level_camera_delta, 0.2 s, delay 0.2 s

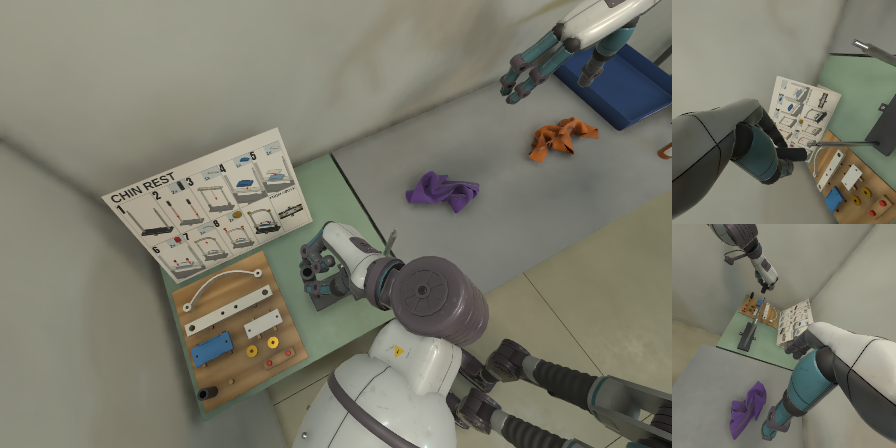R 376 403 447, 1 100 0, -98 1 -22, 119, tips 21 -14 152, 30 130 154, 6 130 155. L -53 512 132, -64 75 -17, 28 2 -96, 7, tips 21 -40 153, 23 -78 155, 9 -56 79. Base. Camera 837, -2 91 40, 100 2 0

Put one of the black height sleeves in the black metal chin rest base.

R500499500500500500500t500500500i500500500m500500500 L585499557500513499493t501490498i502510497m500500500 B500500500
